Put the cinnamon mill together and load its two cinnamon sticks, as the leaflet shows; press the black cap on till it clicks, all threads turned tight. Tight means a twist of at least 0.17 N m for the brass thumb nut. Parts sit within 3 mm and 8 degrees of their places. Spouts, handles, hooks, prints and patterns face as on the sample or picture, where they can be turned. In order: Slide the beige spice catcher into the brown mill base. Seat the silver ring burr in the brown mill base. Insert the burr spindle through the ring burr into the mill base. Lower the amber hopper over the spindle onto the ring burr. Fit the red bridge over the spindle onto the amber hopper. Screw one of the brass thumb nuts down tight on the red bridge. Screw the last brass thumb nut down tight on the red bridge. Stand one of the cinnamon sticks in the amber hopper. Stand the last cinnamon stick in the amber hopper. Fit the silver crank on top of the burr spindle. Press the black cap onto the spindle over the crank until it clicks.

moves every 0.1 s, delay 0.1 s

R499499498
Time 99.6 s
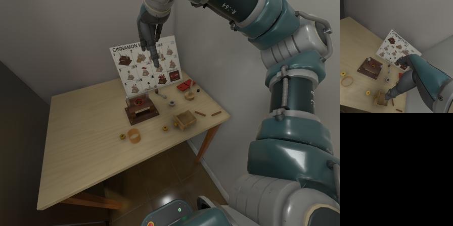C551 R484550348499600500460499591096t515488623i521606624m504606625r487607622l472604602e570537325

B503504495
B509515481
B518530463
R496500499 B526541449
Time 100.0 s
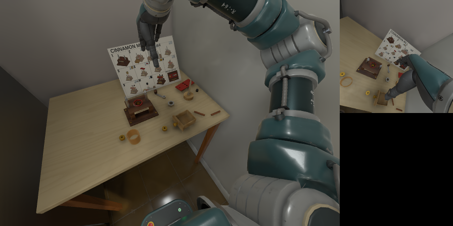C551 R484550348499600500460499591096t515488623i521606624m504606625r487607622l472604602e568536325

B529545445
B527541450
B519530462
B510515480
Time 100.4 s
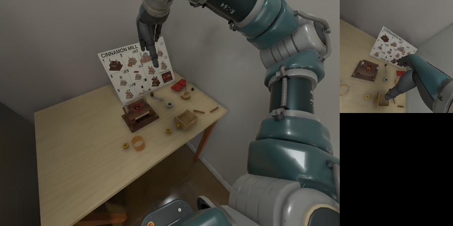C551 R485550348500600500460500591096t515488623i521606624m504606625r487607622l472604602e572537325

hold
hold
hold
hold
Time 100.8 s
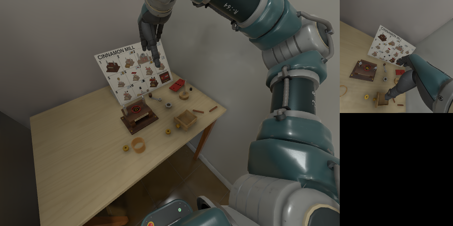C551 R485550348499600500460499591096t515488623i521606624m504606625r487607622l472604602e570537324

hold
hold
hold
hold
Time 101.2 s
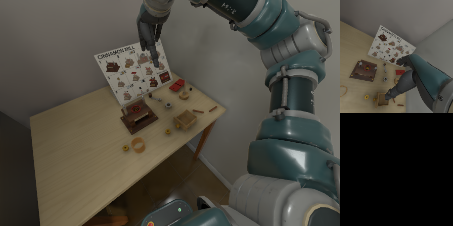C551 R484550348499600500460500591096t515488623i521606624m504606625r487607622l472604602e570537325

hold
Ri498500500m500487500r500495501
Ri496500500m500461491r500472499l501485506
Ri495500500m501445468r501441477l505454502
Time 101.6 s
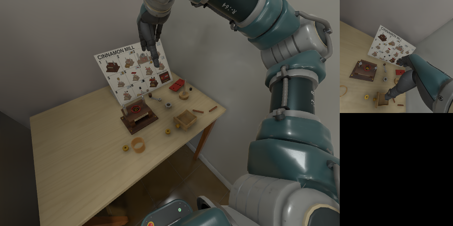C551 R484550348499600500460500591096t515488623i520606624m504597625r487602622l472604603e570537325

Rm502456454r502443452l507438477
Ri498500500m502480462r504470449l505456453
Rm501495481l502485461
Rl501500480
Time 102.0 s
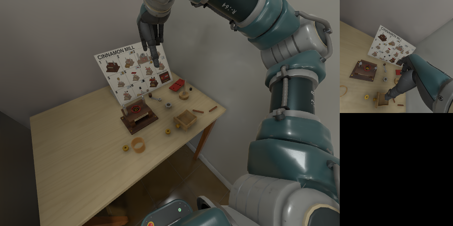C551 R484550348499600500460500591072t515488623i515605624m506544576r490540569l478538566e570537325

hold
R499501499499501501500t500501500i500499500r500500499l501500497
R501503499497503504500t500512503i500488503m500500498r500500498l500500498
R503507500493506508500t500503501i500497501m500500499r500500499l500500499
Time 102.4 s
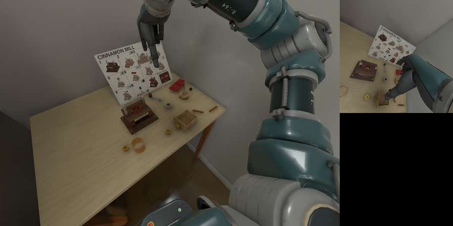C551 R484551348498600499460500592070t515489623i515604624m506544574r490540566l479539560e570537325

R506511500487509513500t500499500i500502500
R508516500481513519500m500500501r500500501
R510520500476519524500
R511522500471523527500
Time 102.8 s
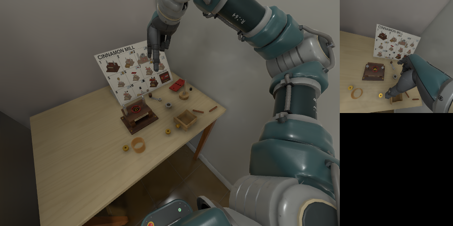C551 R487557348471593477476516596067t515491624i515602625m506543574r490540566l479539559e580546322

R511523500467525528500
R510523499465527528500
R510523498464528527500
R509522498463528526500
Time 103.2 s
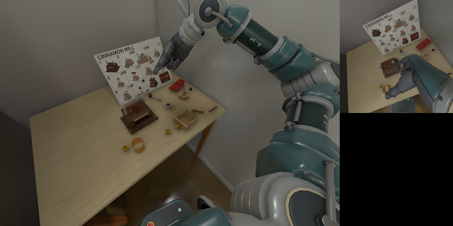C551 R489565348428556459496556583067t515490624i515602625m506544574r490540566l479539559e594557313

R509522498462528525500
R509522498462528524500
R508522497461528522500
R507521496460527521500
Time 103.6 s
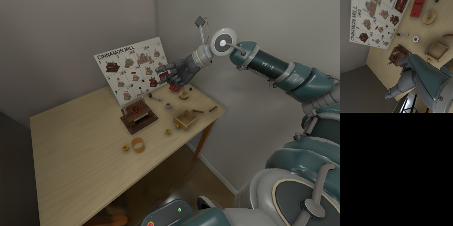C551 R491571348405512472497587549067t515490624i515602625m506544574r490540566l479539559e603561303

R507521496459526521500
R507520496459526521500
R506519496459526520500
R505519496458526519500
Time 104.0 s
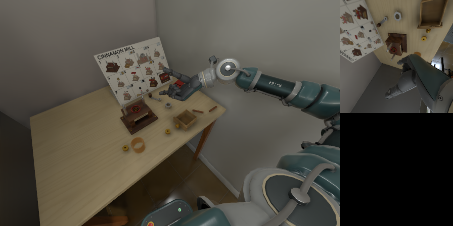C551 R495579349405476519474596491067t515490624i515602625m506544574r490540566l479539559e611561291

R505518496457525519500
R506518496457525519500
R506517497458525518500
R504515497463522515500
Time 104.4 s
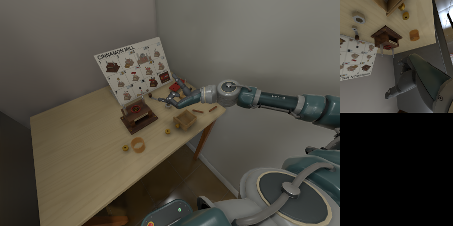C551 R498586350423477560445571457067t515490624i515602625m506544574r490540566l479539559e613560287

R502510498476514510500
R501505499488508505500
R500501500494504503500
R499500499494503503500
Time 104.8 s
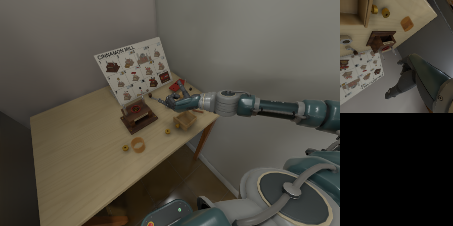C551 R500591350439490579428548450067t515490624i515602625m506544574r490540566l479539559e614559285

R499500499494504503500
R500501499494504502500
R500502499495504502500
R501502499494504503500
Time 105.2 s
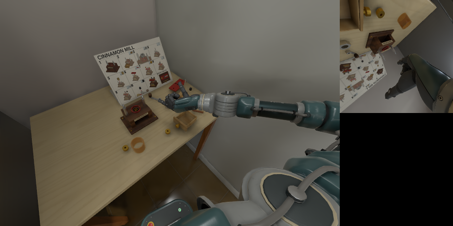C551 R500592351444496583423541450067t515490624i515602625m506544574r490540566l479539559e614560285

R500502499494504503500
R500502499494504503500
R500503499495504502500e501504498
R500503499495504502500
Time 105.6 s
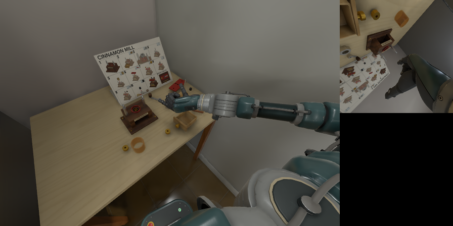C551 R501593351448501585420534451067t515490624i515602625m506544574r490540566l479539559e614560285

R500503498494504503500
R500503498493505503500
R499504499493506503500
R498505499492506503500e500511498
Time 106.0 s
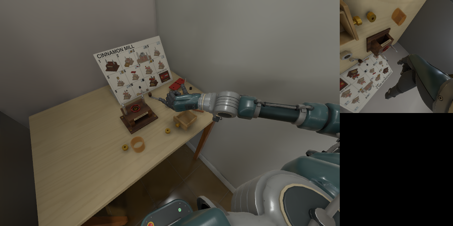C550 R502591352453508588416526453067t515490624i515602625m506544574r490540566l479539559e615561284

R498504499491506503500e498498501
R499505499491506504500e497492502
R500507499490507504500e498493502
R500505500491506504500e498492503
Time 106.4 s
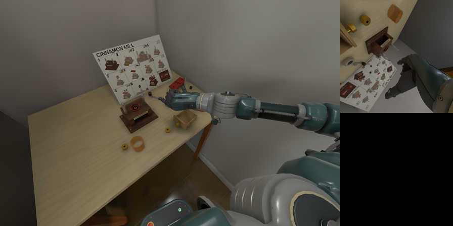C551 R502594352459515590411517457067t515490624i515602625m506544574r490540566l479539559e614562285

R501505500491506503500e498494503
R501505500491506503500e499497502
R501505500490507504500e499498502
R502511502480515507500
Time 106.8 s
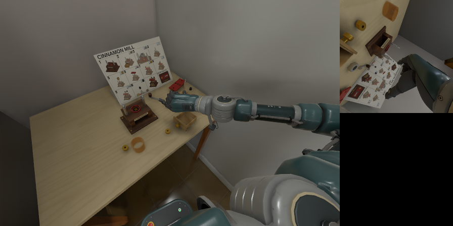C551 R503599353467527591407506464067t515490624i515602625m506544574r490540566l479539559e613561287

R505519505468524510500e493494514
R507524505462531512500
R509524503462535511500
R510524498463537508500
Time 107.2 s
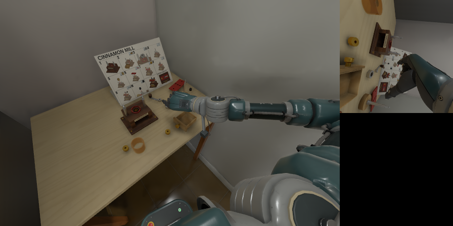C551 R507611354494565575402483506067t515490624i515602625m506544574r490540566l479539559e609560294

R512523494466538506500
R513522491472535503500
R513522490477531501500
R511519491484525500500
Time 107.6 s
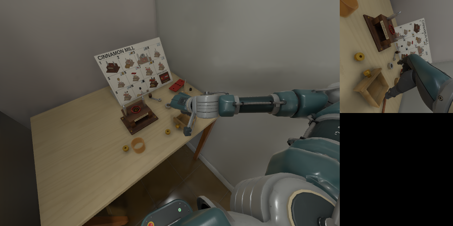C551 R512620351515589543416489553067t515490624i515602625m506544574r490540566l479539559e605559301

R507517493489518499500
R504513495495510499500
R501509497498505499500
R500506497
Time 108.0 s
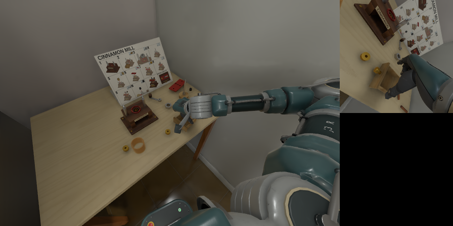C551 R516627348523594525430498571067t515490624i515602625m506544574r490540566l479539559e601560306

R500503498
R500501499
hold
hold
hold
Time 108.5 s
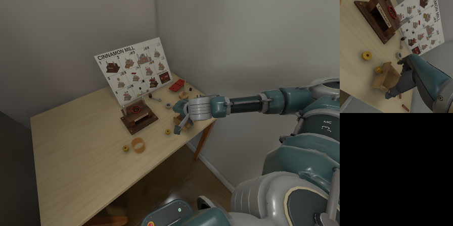C551 R516628348524594525431499572067t515490624i515602625m506544574r490540566l479539559e600560306

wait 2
R499499498
hold
R499499498
R499499498
hold
Rt500503500i500498500
R500502498t500506500i500496500
R501505498499500500500t500506500i500497500
R502510497t500506500i500501499
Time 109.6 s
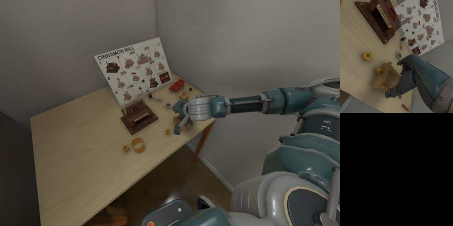C551 R516628348524594525431499572061t515494624i515596626m506544574r490540566l479539559e600560306

R502514497t500506500
R501513498t500506500
R500509499t500506500i500509498
R500505498t500504501i500506499
